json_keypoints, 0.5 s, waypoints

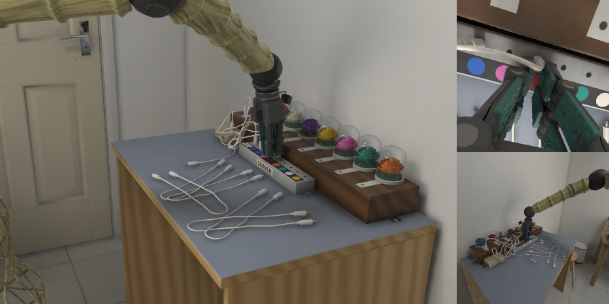R 903 -64 68, 13 3 -99, 21 -98 0, 11. Base. Camera 460 -1414 591, 22 91 -35, 97 -23 1
{"arm": {"points": [887.6, -68.1, 187.2, 900.3, -49.2, 68.4, 906.7, -79.3, 68.3]}, "base": [0.0, 0.0, 0.000]}

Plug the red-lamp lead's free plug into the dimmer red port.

{"arm": {"points": [876.9, -69.9, 176.4, 896.9, -52.4, 58.7, 902.2, -77.3, 58.7]}}
